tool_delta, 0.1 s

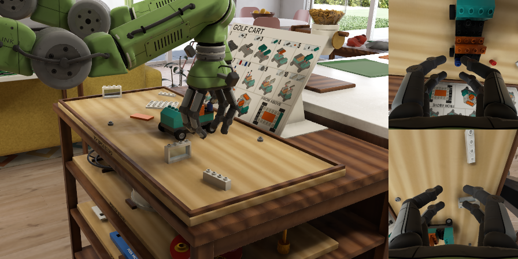R 34 302 860, 0 100 0, -84 0 -54, 38, tips 19 -27 147, 18 27 146, -18 27 147, -18 -27 146. L 52 286 1069, -1 100 0, -59 0 81, 26, tips 18 21 147, 18 -21 147, -18 -21 147, -18 21 146. Base. Camera 404, 0 34 94, 100 -1 0

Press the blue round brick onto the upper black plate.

R500500500500500500499i500501500m500500500r500499500 L517491501500501500501t500500500i500500500r500500500 B500500500
